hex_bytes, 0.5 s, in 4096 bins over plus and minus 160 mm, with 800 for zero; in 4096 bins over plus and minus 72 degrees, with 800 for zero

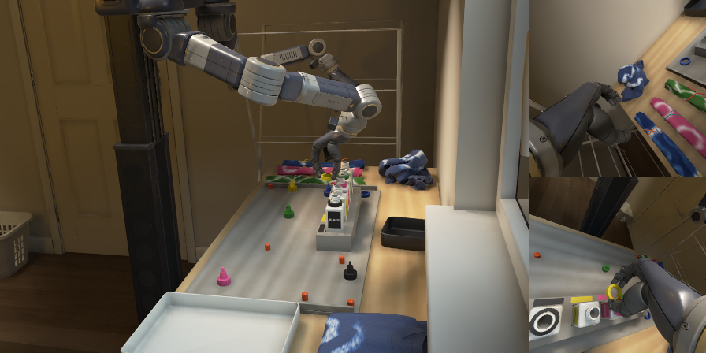R 143 507 1517, 0 100 0, -73 0 68, 28, tips 15 24 125, 24 66 126, 6 68 125, -10 42 56, -22 42 51. L 268 447 2052, 0 100 0, -89 0 47, 60, tips 15 -9 124, 24 -84 125, 7 -84 125, -10 -40 66, -22 -39 60. Base. Camera 674, -2 32 95, 100 5 0

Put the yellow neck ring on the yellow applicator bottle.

8CA5E7801800800800DBF8008008008008008008008008008008008008008008008008008008008008005FE800800800800800800800800800800800800800800800800800800
